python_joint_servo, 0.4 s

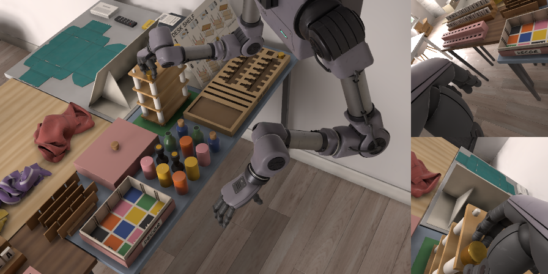R joints -5 9 109 -24 -91 67, 397 -405 291, 0 2 -100, 38 -93 -1, 32, tips 15 23 124, 23 70 125, 5 70 125, -12 42 56, -28 40 51. L joints -22 12 136 8 -81 0, 333 301 322, -6 7 -100, -99 13 7, 96, tips 15 12 123, 26 -105 124, 5 -106 125, -16 -106 122, -40 -102 103. Torso joints 724. Base. Camera 564 931 1377, -17 -65 -75, -93 35 -9
right.servo_j([-0.080, 0.157, 1.910, -0.427, -1.581, 1.162])
right.gripper.move(0.032)
right.move_thumb(0.015, 0.023, 0.124)
right.move_index(0.023, 0.070, 0.125)
right.move_middle(0.005, 0.070, 0.125)
right.move_ring(-0.012, 0.042, 0.056)
right.move_little(-0.028, 0.040, 0.051)
left.servo_j([-0.380, 0.215, 2.381, 0.145, -1.409, 0.008])
left.gripper.move(0.096)
left.move_thumb(0.015, 0.012, 0.123)
left.move_index(0.026, -0.105, 0.124)
left.move_middle(0.005, -0.106, 0.125)
left.move_ring(-0.016, -0.106, 0.122)
left.move_little(-0.040, -0.102, 0.103)
torso.move(0.724)
base.move(0.000, 0.000, 0.000)

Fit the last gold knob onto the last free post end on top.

right.gripper.move(0.044)
right.move_thumb(0.015, 0.017, 0.124)
right.move_index(0.023, 0.076, 0.125)
right.move_middle(0.005, 0.076, 0.125)
right.move_ring(-0.012, 0.040, 0.065)
right.move_little(-0.027, 0.037, 0.058)
base.move(0.000, 0.000, 0.001)
